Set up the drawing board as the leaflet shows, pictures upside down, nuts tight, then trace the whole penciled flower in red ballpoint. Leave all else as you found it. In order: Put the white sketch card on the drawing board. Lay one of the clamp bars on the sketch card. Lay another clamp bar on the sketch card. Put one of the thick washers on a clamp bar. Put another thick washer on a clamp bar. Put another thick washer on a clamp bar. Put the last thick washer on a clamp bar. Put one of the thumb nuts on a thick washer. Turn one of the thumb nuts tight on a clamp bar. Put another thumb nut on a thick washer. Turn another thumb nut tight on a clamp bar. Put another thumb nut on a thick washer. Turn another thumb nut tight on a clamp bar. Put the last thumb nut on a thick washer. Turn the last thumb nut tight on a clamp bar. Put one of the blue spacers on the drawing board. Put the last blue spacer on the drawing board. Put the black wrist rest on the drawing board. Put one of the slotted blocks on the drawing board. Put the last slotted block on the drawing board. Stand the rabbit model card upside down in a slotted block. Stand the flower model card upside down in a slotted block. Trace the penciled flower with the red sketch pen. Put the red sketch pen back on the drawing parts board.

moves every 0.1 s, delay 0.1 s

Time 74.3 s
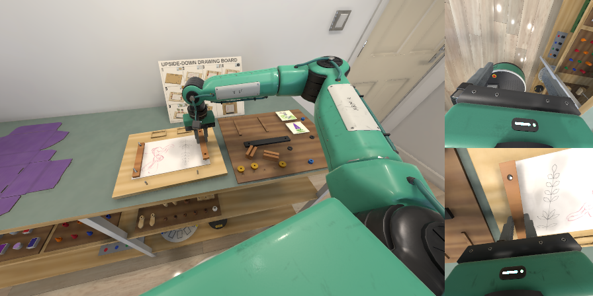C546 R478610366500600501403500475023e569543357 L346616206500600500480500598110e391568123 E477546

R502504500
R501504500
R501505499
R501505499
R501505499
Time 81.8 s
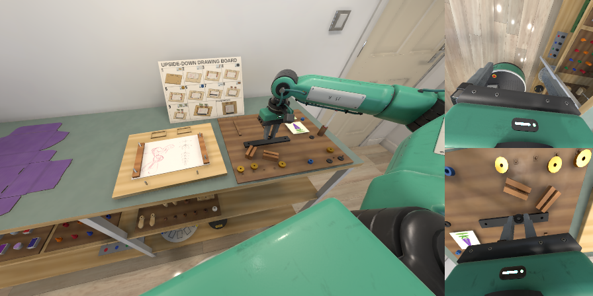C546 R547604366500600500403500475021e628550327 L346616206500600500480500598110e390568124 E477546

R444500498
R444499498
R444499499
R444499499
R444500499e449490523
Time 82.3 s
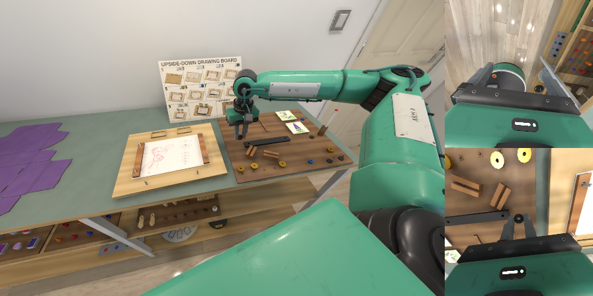C546 R514604366500600500403500475021e604544345 L346615206500600500480500598110e390568124 E477546

R444500499
R444499499
R444499498
R445499498
R445500499
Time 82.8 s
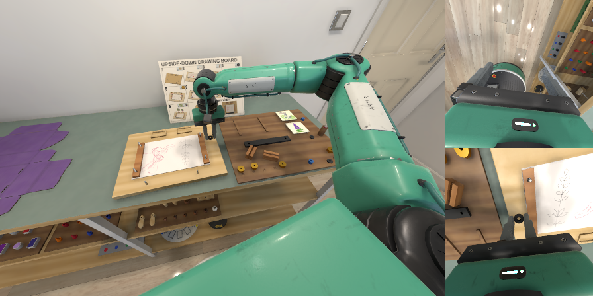C546 R484604366500600500403500475021e575540356 L346616206500600500480500598110e390568123 E477546

R445499499
R445499499
R445499499e444501498
R445500499e443500494
R445499499
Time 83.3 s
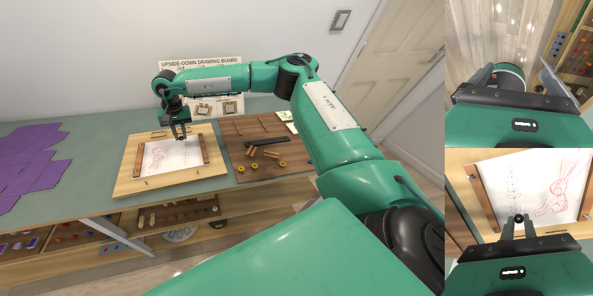C546 R457604365500600499403500475021e545541357 L346616206500600500480500598110e391568123 E477546

R445499499
R446499500
R449500500
R452501500
R462502500
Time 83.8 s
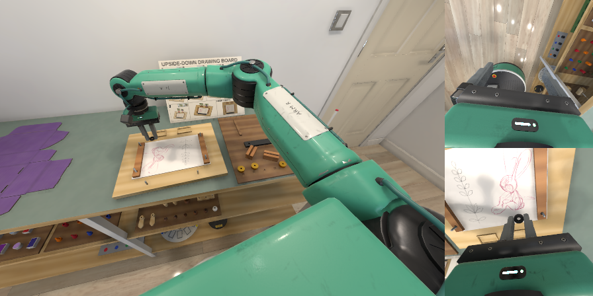C546 R424604365500600499403500475021e516544350 L346615206500600500480500598110e391568123 E477546

R473504500
R485504501
hold
hold
hold
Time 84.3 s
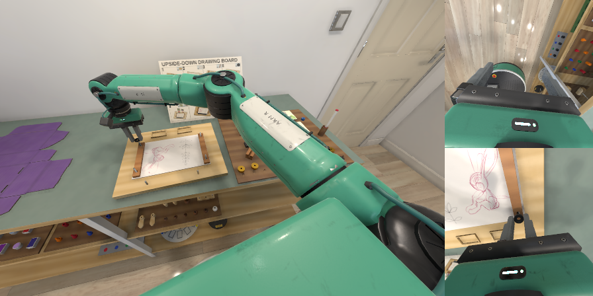C546 R411606365500600500403500475021e501547343 L347615206500600500480500598110e391568123 E477546

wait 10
R502498500
hold
hold
hold
R501500499
R502503499
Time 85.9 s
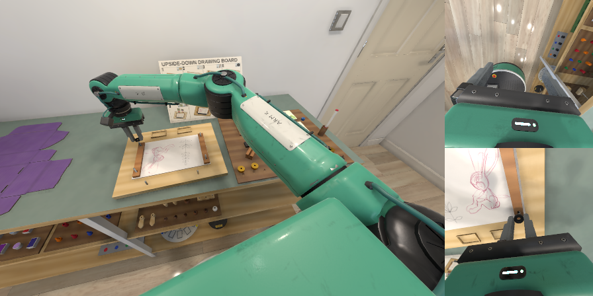C546 R411606365500600500403500475021e502547343 L347615206500600500480500598110e391568123 E477546

R502505499
R502505500
R501504500
R501504499
R501504499
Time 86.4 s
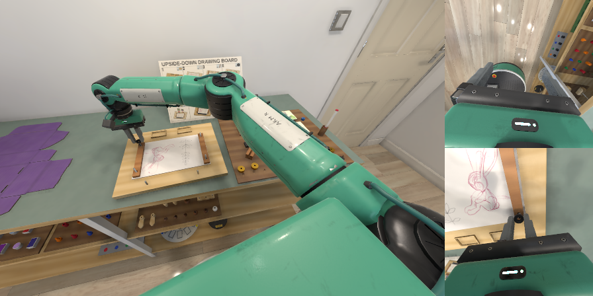C546 R411608365500600500403500475021e502548343 L347615206500600500480500598110e391568123 E477546

R502505499
R502505500
R501504500
R501504500
R501504499
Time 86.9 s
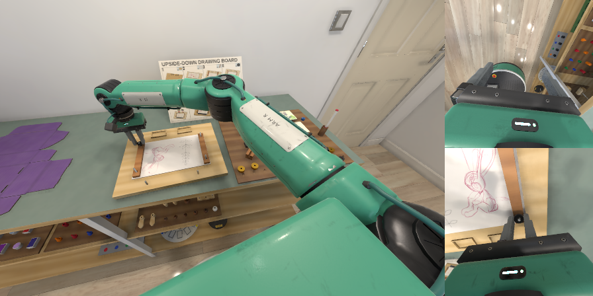C546 R411611365500600500403500475021e502550343 L347615206500600500480500598110e391568123 E477546

R501504499
R502504499
R502504499
hold
hold
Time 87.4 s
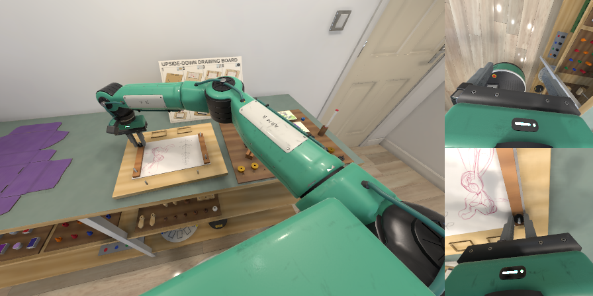C546 R411614365500600500403500475021e502551344 L347615206500600500480500598110e391568123 E477546

R501499499
hold
hold
hold
R502499500500500500512
hold
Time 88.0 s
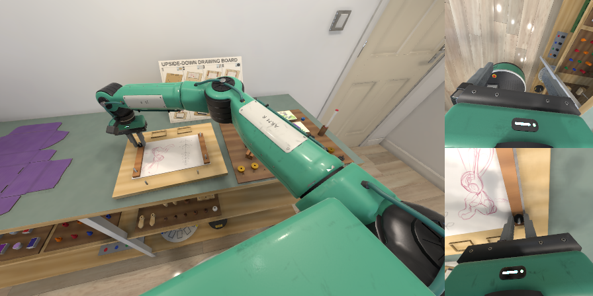C546 R411614365500600500403500475021e502551344 L347615206500600500480500598110e391568123 E477546

hold
hold
hold
R501492499
R501483499500500500505
R512476499
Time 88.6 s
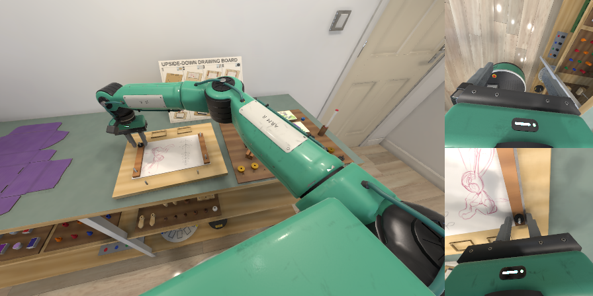C546 R411613365500600500403500475033e502550343 L347615206500600500480500598110e391568123 E477546

R528473498501501500500
R544479497
R552489495500502500500
R557498495499502500500
R558500495499502500500
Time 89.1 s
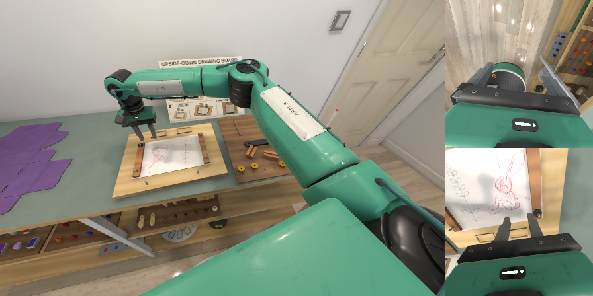C546 R427603364500600501403500477038e519542351 L347615206500600500480500598110e391568123 E477546

R558501494499502500500
R557501494499502500500
R558501495500502499500
R558501495500502499500
R558502494499502500500e554498499
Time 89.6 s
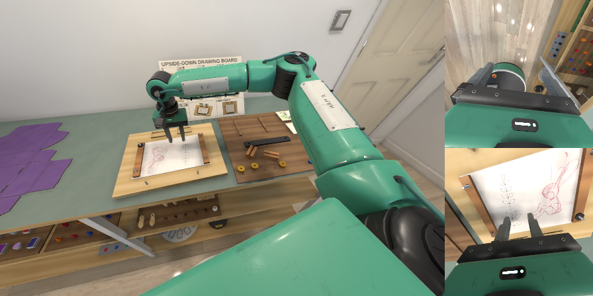C546 R457604361499600501402500480038e549540357 L346615206501600500480500598110e391568123 E477546

R558502494499503500500
R558501495
R558501495500502499500
R557502495500502499500
R557502495499502500500
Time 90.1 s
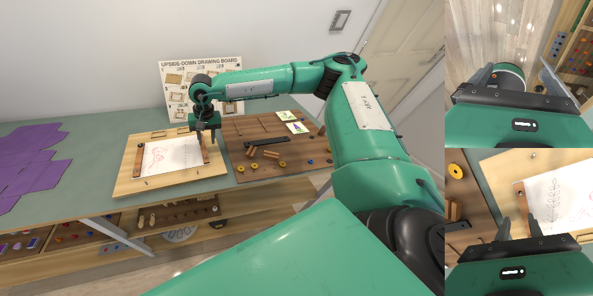C546 R486605359499600501401499484038e579540355 L346616206501600500480500598110e390568123 E477546

R557501495499502500500e554505479
R558501495500502499500e554504475
R557501495500502499500
R557501495500502499500
R557501495500503500500
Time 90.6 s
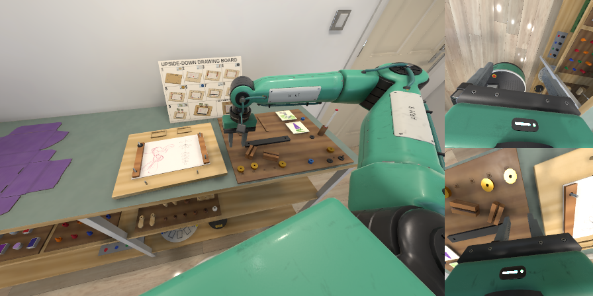C546 R516605356499600501401500488038e608544343 L346615206501600500480500598110e390568124 E477546

R557502494
R557502495500502499500
R557501495500502499500
R556501495499502500500
R556501495499502500500
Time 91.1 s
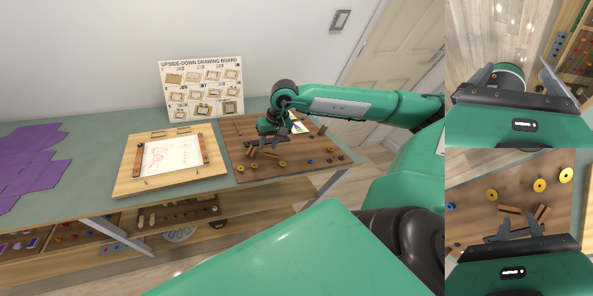C546 R546607354499600501400499492038e633553321 L346615206500600500480500598110e390568124 E477546

R557501495500502499500
R557501494500502499500
R556501494500502499500
R556501495500503500500e516522451
R555501495
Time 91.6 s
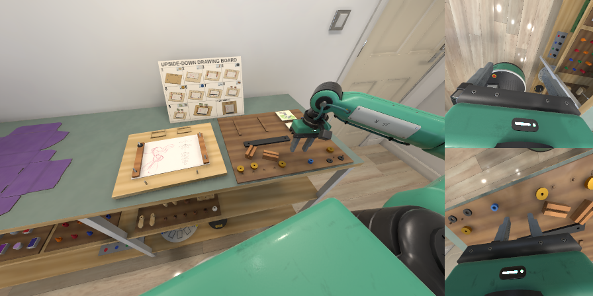C546 R576607351499600500400499496038e648563294 L346615206500600500480500598110e390568124 E477546

R554502495500502500500
R551504495500502499500
R545505496500502499500
R535508497e502509477
R522511498500501499500e501508485
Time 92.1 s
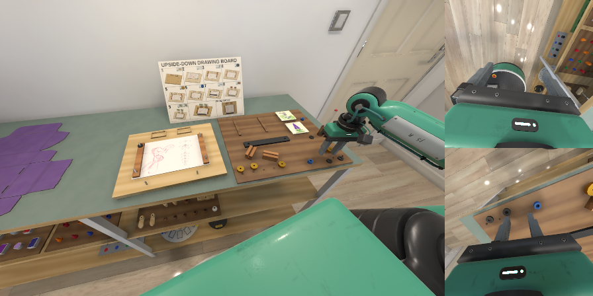C546 R601610349499600501400499499038e653572272 L346616206500600500480500598110e390568124 E477546

R511509499
hold
hold
hold
hold
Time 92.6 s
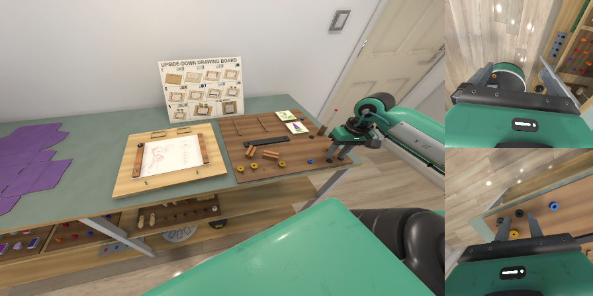C546 R609613348500600500400500501038e653574268 L346615206500600500480500598110e390568124 E477546

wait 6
R499500500
hold
hold
R500509500
R499518501
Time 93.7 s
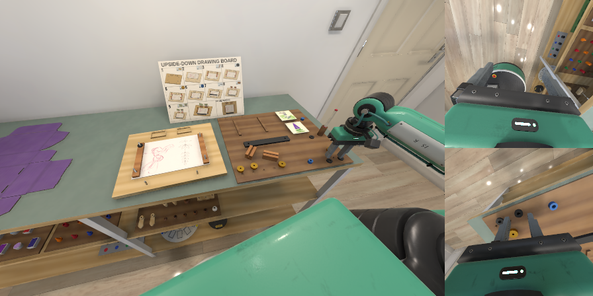C546 R609613348500600500400500501038e653573268 L346615206500600500480500598110e390568124 E477546

R499519501
R500513500
R500507499
hold
hold
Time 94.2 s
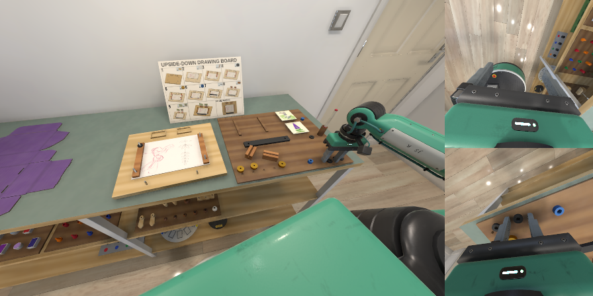C546 R609621349500600500400500501038e653572268 L346615206500600500480500598110e390568124 E477546

R500499500501500500462
hold
hold
hold
R500498500
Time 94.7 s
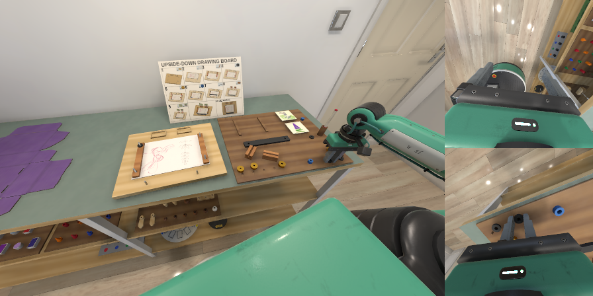C546 R609621349500600501400500501021e653573267 L346615206500600500480500598110e390568124 E477546

R500489500
R499478499e499503504
R490467498e499503509
R478463498
R462471497
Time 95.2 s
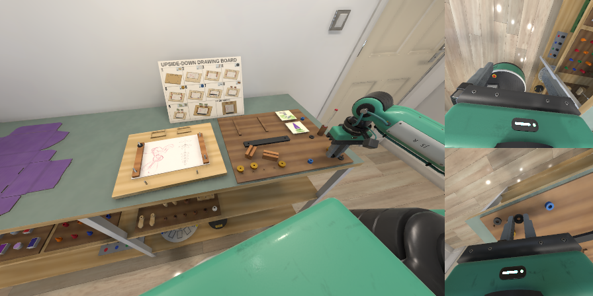C546 R606610348500600502400500501020e653574269 L346615206500600500480500598110e389568124 E477546

R450483495
R444493494
R443498495
R442500495
R443500494
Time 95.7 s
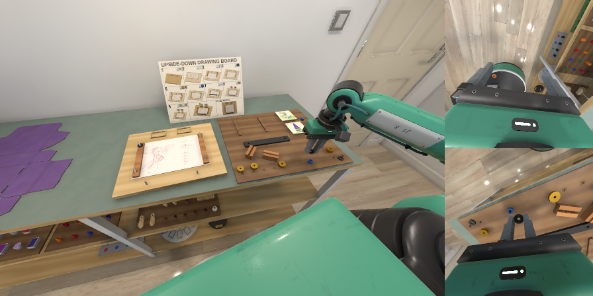C546 R579604346501600501400501501020e651566287 L346615206500600500480500598110e390568124 E477546

R442500494
R443500494
R443500494e470479552
R442500494e464475553
R442499495
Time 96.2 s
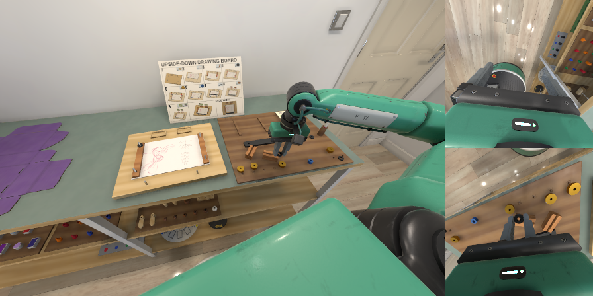C546 R551604343500600501400500501020e639555314 L346615206500600500480500598110e390568124 E477546

R442499495
R443500494
R443500494e445482542
R443499494e444481537
R443499495
